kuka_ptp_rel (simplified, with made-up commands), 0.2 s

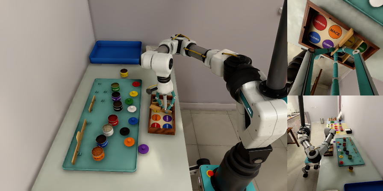R joints 90 60 -68 128 -83 104 -19, 383 -192 39, -13 1 -99, -6 -100 0, 0, tips 0 -7 198, 3 5 199, -3 5 198. Torso joints 169. Base. Camera 482 488 753, 2 -74 -67, -100 -3 0

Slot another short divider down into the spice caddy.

PTP_REL {A1 0.83, A2 -1.32, A3 -0.78, A4 -3.10, A5 2.83, A6 1.80, A7 -1.31}
GRIP(66.2)
